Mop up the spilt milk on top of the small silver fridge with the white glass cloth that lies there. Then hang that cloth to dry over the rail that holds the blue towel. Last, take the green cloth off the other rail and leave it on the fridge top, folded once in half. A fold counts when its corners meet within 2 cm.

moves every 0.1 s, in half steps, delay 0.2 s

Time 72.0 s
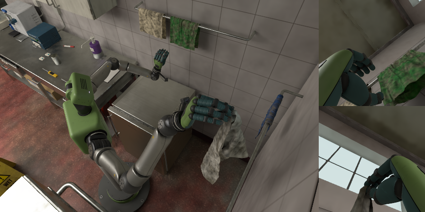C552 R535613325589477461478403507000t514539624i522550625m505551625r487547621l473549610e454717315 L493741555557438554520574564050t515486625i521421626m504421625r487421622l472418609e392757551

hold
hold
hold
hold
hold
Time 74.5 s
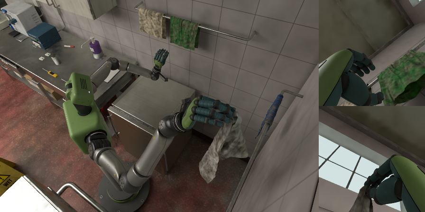C552 R537613322588477459478403507000t514539624i522550625m505551625r487547621l473549610e454717315 L493741555557438554520574564050t515486625i521421626m504421625r487421622l472418609e392757551

R528502459498510501500
R530502458499510503500
R528500459501510502500e506486515
R526502459500512500500e506486517
R527500457498512501500
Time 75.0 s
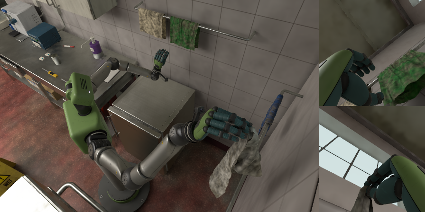C552 R544614312585478452480402509000t514539624i522550625m505551625r487547621l473549610e456716318 L493741554557438554520574564050t515486625i521421626m504421625r487421622l472418609e392757551

R529502456498510501500
R527504461500508500500
R525508465501508502500
R524512468502506504500
R519516472502506504500
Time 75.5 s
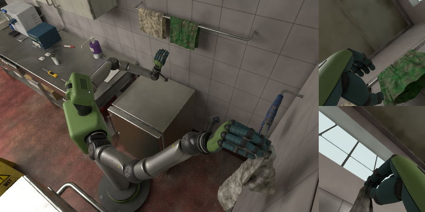C552 R551614300580478444482402512000t514539624i522550625m505551625r487547621l473549610e459712324 L493741555557438554520574564050t515486625i521421626m504421625r487421622l472418609e392757551

R517518476
R518520477501502502500
R519522479502502504500
R517522480504502503500
R515522481504500503500
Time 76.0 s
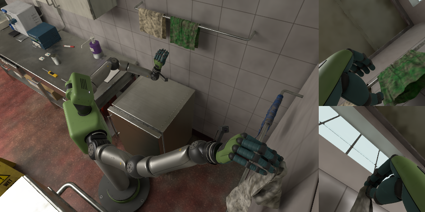C552 R557619293579481441485402511000t514539624i522550625m505551625r487547621l473549610e461711328 L493741554557438554520574564050t515486625i521421626m504421625r487421622l472418609e392757551

R515524481502500504500
R514526484502502504500
R512530489502502504500
R510534497502504504500
R505538502e494530467
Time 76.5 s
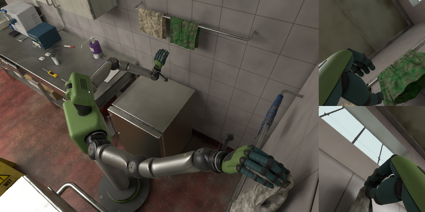C552 R561626288578485440488401509000t514539624i522550625m505551625r487547621l473549610e463712329 L493741555557438554520574564050t515486625i521421626m504421625r487421622l472418609e392757551

R505538506501502502500
R505536506501504502500
R506538508501504502500
R507542510502504504500
R505544509502504504500 L500500500
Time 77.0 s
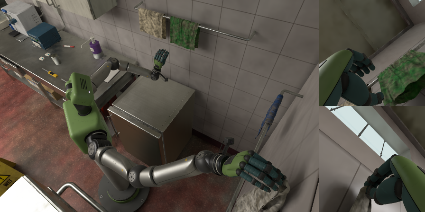C552 R563636289576487437490401508000t514539624i522550625m505551625r487547621l473549610e462720321 L493741555557438554520574564050t515486625i521421626m504421625r487421622l472418609e392757551

R506548512497506504500
R509552518496508505500
R511558521495510507500
R512560523493510508500
R511560526493510508500
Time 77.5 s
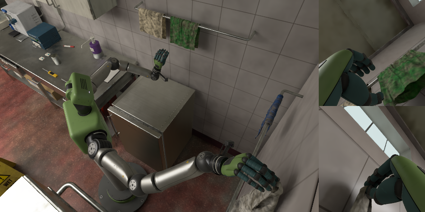C552 R565651293573489432495401511000t514539624i522550625m505551625r487547621l473549610e461731315 L493741555557438554520574564050t515486625i521421626m504421625r487421622l472418609e392757551

R512564528491512509500e494520488
R512564528491512509500e495516489
R511562526491512509500
R511560526491512509500
R511550521494510505500
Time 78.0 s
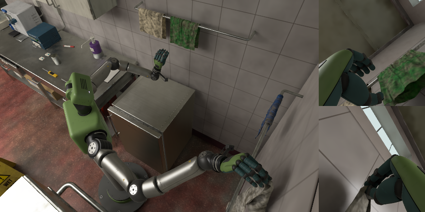C552 R567667300566489426504402518000t514539624i522550625m505551625r487547621l473549610e460736312 L493741555557438554520574564050t515486625i521421626m504421625r487421622l472418609e392757551

R507536514496506505500
R505520509
hold
hold
hold
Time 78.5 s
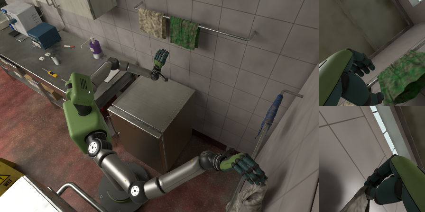C552 R569677304562488423509403522000t514540624i522550625m505551625r487547621l473549610e460740311 L493741555557438554520574564050t515486625i521421626m504421625r487421622l472418609e392757551

hold
hold
hold
hold
hold
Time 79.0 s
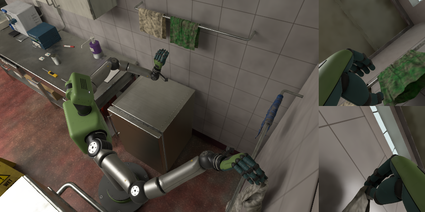C552 R569677304562488423509403522000t514540624i522550625m505551625r487547621l473549610e460740311 L493741555557438554520574564050t515486625i521421626m504421625r487421622l472418609e392757551

hold
hold
hold
hold
hold
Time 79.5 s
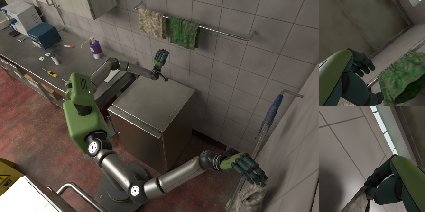C552 R569677304562488423509403522000t514540624i522550625m505551625r487547621l473549610e460740311 L493741555557438554520574564050t515486625i521421626m504421625r487421622l472418609e392757551

hold
hold
hold
hold
hold
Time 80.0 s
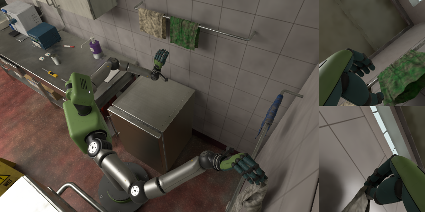C552 R569677304562488423509403522000t514540624i522550625m505551625r487547621l473549610e460740311 L493741555557438554520574564050t515486625i521421626m504421625r487421622l472418609e392757551

hold
hold
hold
hold
hold
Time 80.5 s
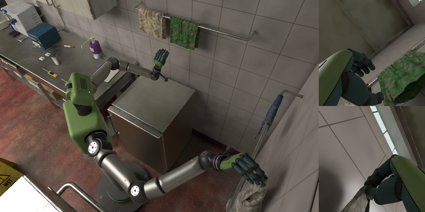C552 R569677304562488423509403522000t514540624i522550625m505551625r487547621l473549610e460740311 L493741555557438554520574564050t515486625i521421626m504421625r487421622l472418609e392757551

hold
hold
hold
hold
hold
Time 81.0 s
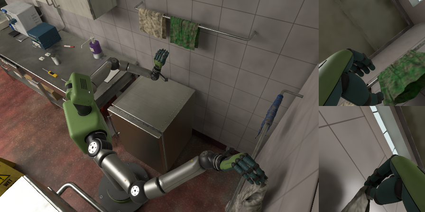C552 R569677304562488423509403522000t514540624i522550625m505551625r487547621l473549610e460740311 L493741555557438554520574564050t515486625i521421626m504421625r487421622l472418609e392757551

hold
hold
hold
hold
hold
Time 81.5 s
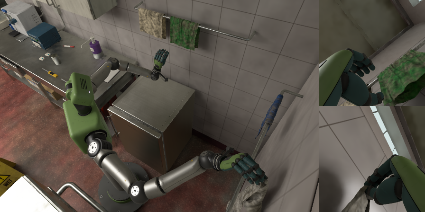C552 R569677304562488423509403522000t514540624i522550625m505551625r487547621l473549610e460740311 L493741555557438554520574564050t515486625i521421626m504421625r487421622l472418609e392757551

R486508512498506501500
R468516525496512500500
R449524540491518500500
R433534550489524501500
R425540556489528501500
